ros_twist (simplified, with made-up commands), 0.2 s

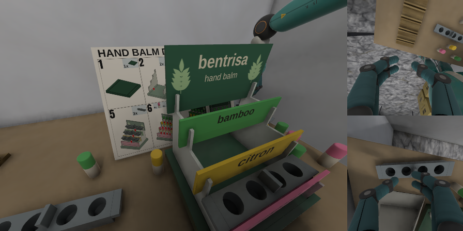R 455 -557 92, 0 1 -100, -100 -6 0, 27, tips 0 -23 146, 12 22 147, -12 22 147. L 270 399 341, 0 1 -100, 3 -100 -1, 26, tips 0 22 145, 12 -21 146, -12 -21 147. Base. Head -30 33. Camera 185 -44 293, 72 -42 -55, -50 -87 0

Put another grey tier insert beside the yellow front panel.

right_twist: {linear: {x: -0.063, y: -0.001, z: 0.037}, angular: {x: 0.00, y: 0.00, z: 0.00}}
right_gripper: {position: 0.027}
right_thumb: {thumb_x: 0.000, thumb_y: 0.000, thumb_z: 0.000}
right_index: {index_x: 0.000, index_y: 0.000, index_z: 0.000}
right_middle: {middle_x: 0.000, middle_y: 0.000, middle_z: 0.000}
left_twist: {linear: {x: 0.000, y: 0.000, z: 0.000}, angular: {x: 0.00, y: 0.00, z: 0.00}}
left_gripper: {position: 0.026}
left_thumb: {thumb_x: 0.000, thumb_y: 0.000, thumb_z: 0.000}
left_index: {index_x: 0.000, index_y: 0.000, index_z: 0.000}
left_middle: {middle_x: 0.000, middle_y: 0.000, middle_z: 0.000}
cmd_vel: {linear: {x: 0.000, y: 0.000}, angular: {z: 0.00}}
head: {pan: 0.00, tilt: 0.00}
